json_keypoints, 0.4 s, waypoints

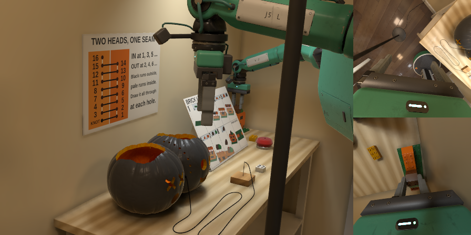R 281 -925 899, 0 -1 -100, 82 -57 1, 30. L 566 417 1164, 0 0 -100, 0 -100 0, 110. Base. Camera 636 1219 1345, -2 -97 -24, -100 1 5
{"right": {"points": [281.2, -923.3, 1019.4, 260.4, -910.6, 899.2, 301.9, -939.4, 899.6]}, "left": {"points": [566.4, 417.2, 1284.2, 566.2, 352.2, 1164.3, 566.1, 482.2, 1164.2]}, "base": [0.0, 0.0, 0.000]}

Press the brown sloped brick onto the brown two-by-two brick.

{"right": {"points": [281.1, -923.1, 1019.3, 252.6, -905.0, 899.1, 309.7, -944.6, 899.6]}, "left": {"points": [566.6, 417.5, 1283.9, 566.4, 352.3, 1164.0, 566.3, 482.3, 1163.8]}, "base": [0.0, 0.1, 0.000]}
